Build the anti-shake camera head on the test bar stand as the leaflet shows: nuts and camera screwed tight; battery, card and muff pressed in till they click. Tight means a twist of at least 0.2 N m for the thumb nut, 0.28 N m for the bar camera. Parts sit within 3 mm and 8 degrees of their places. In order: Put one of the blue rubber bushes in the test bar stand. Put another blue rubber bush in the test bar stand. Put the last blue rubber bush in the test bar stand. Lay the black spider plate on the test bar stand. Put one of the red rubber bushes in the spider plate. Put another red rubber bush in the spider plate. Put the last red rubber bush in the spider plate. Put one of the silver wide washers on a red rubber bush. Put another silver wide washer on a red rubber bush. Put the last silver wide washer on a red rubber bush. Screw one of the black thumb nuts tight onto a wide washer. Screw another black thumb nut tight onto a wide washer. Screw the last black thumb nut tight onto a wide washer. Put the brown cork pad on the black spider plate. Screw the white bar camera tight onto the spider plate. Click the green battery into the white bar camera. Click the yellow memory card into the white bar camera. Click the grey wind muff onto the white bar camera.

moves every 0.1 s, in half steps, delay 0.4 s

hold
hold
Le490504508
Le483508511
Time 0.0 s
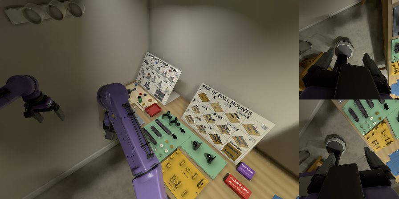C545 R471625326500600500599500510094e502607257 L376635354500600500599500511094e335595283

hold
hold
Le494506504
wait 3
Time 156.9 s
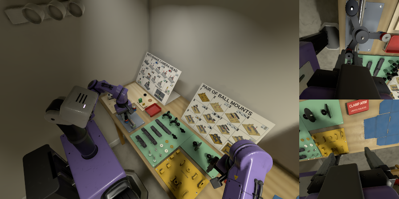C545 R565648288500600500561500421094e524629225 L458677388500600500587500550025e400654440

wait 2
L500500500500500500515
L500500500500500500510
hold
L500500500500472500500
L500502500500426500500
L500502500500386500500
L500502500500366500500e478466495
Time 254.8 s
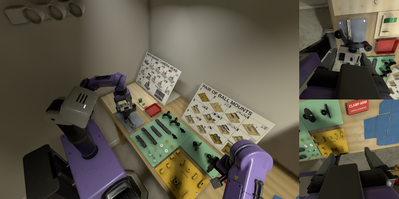C545 R565648288500600500561500421094e524630225 L455667403500600500592501538082e388649438

L500502500500416498500
L498502500500380500500
L498502500500366500500
L500500500500362500500
L500500500500362500500e488482493
L500498500500360500500
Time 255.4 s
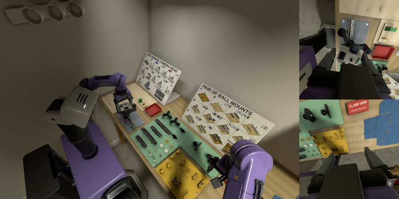C545 R565648288500600500561500421094e524630225 L455667403500600500571500571082e386647438

L500500500500360500500
L500500500500362500500
L500500500500362500500
L500500498500362500500
L500498500500360500500e490482492
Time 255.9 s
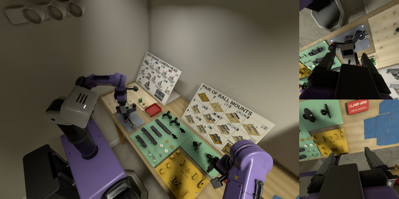C545 R565648288500600500561500421094e524630225 L455667403500600500475500597082e383642436

L500498500500360500500
L500500500500362500500
L500500500500378500500
L500500500500402500500
L500500500500436500500
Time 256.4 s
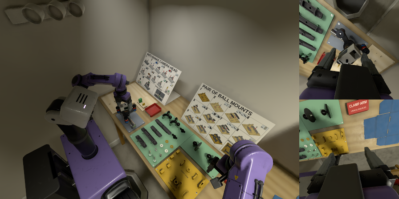C545 R565648288500600500561500421094e524630225 L455667403500600500404500527082e381637434

hold
hold
hold
hold
L500498500500500500477
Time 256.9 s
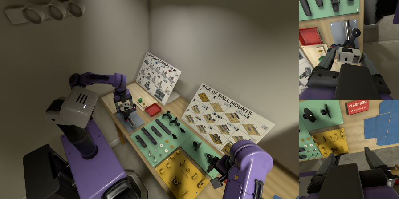C545 R565648288500600500561500421094e524630225 L455667403500600500407500463082e379634432

hold
hold
hold
hold
hold
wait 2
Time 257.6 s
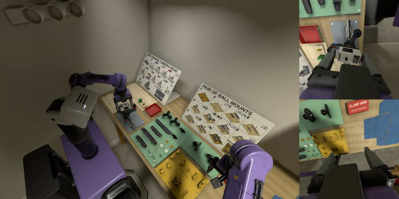C545 R565648288500600500561500421094e524630225 L455667403500600500408500461080e379634432

L500500500500518500493
L500500500500560500504e508514508
L500502500500602500500
L500502500500628500500
L500502500500638500500
L500502500500640500500
L500502500500640500500e514524511
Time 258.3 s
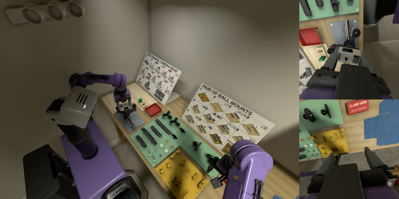C545 R565648288500600500561500421094e524630225 L455667403500600500402500479064e380636433

L500502500500638500500
L500502500500638500500
L500502500500638500500
L500502500500640500500e512526511
L500502500500640500500
